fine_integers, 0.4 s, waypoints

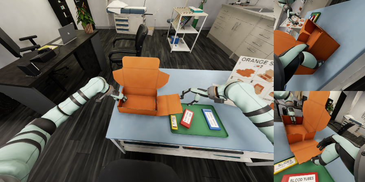R 478 -239 112, -20 40 -89, 85 52 5, 35, tips 13 15 104, 18 63 105, 4 64 105. L 509 150 20, 14 0 -99, -2 100 0, 4, tips 13 -39 102, 18 -54 104, 4 -55 103. Base. Head 4 40. Camera 166 6 543, 65 6 -76, 8 -100 -1
47752,-23904,11192,-13298,-23912,-3733,3548,1313,1526,10387,1813,6316,10510,358,6351,10494,50927,14988,2046,-277,29961,30,356,1341,-3855,10176,1805,-5409,10371,425,-5533,10266,0,0,0,779,6909

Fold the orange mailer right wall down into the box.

46421,-27157,7077,-14222,-21879,-4905,3571,1323,1536,10388,1817,6322,10507,361,6357,10490,50925,14902,1683,-274,29986,51,0,1537,-6186,8850,1660,-3789,9705,425,-4563,9803,-2,5,-3,768,6905
